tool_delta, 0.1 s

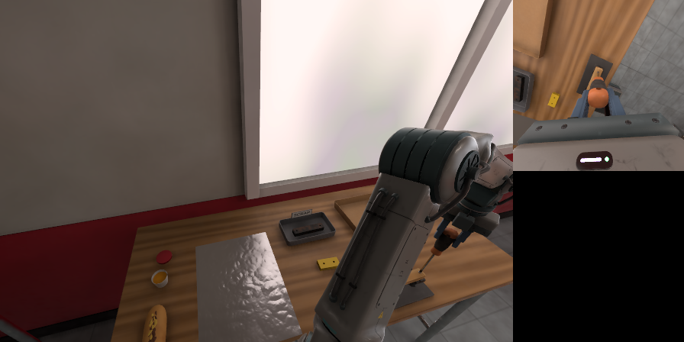R 547 515 400, -1 100 -1, 70 0 -72, 32. Base. Camera 769, 0 57 82, 100 0 0

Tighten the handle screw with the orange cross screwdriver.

R501500504500500501468 B500500500
